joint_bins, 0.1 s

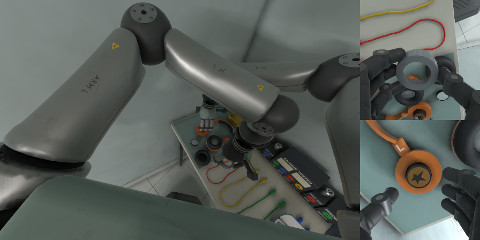R joints 101 12 -113 88 -70 12 -26, 546 -41 77, 0 0 -100, -98 -19 0, 55, tips 0 -37 145, 23 36 147, 0 36 147, -23 35 146. L joints 112 -13 -101 105 -70 17 138, 327 -138 142, 0 1 -100, -32 95 1, 46, tips 0 29 144, 23 -26 146, 0 -35 147, -23 -25 146. Torso joints 707. Base. Camera 129 13 624, 60 12 -79, 19 -98 0

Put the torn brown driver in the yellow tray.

125 128 127 126 130 126 127 113 128 128 128 128 128 128 128 128 128 128 128 128 128 128 128 128 128 128 128 64 128 128 128 128 128 128 128 128 128 128 128 128 128 128 128 128
